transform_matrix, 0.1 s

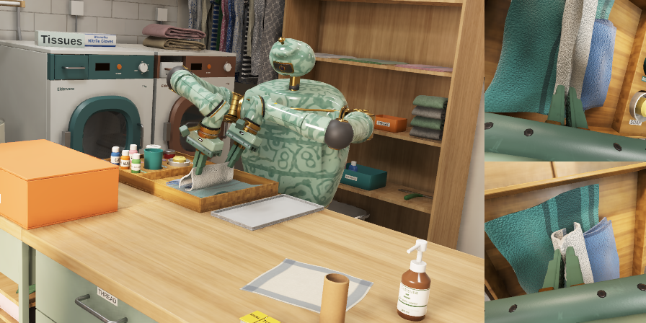R 552 -148 86, -8 -26 -96, -30 -91 27, 5. L 402 -105 86, 25 -35 -90, -31 -91 27, 5. Base. Camera 2202 668 545, -90 -37 -22, -39 92 8
right matrix: 0.949 -0.305 -0.081 0.552 -0.315 -0.913 -0.258 -0.148 0.005 0.270 -0.963 0.086; gripper: 0.005
left matrix: 0.919 -0.306 0.250 0.402 -0.210 -0.913 -0.349 -0.105 0.335 0.268 -0.903 0.086; gripper: 0.005
base: 0.000 0.000 0.000

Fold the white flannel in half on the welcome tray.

right matrix: 0.949 -0.300 -0.095 0.556 -0.315 -0.897 -0.309 -0.137 0.007 0.324 -0.946 0.078
left matrix: 0.924 -0.302 0.236 0.406 -0.192 -0.898 -0.397 -0.094 0.332 0.321 -0.887 0.079; gripper: 0.004
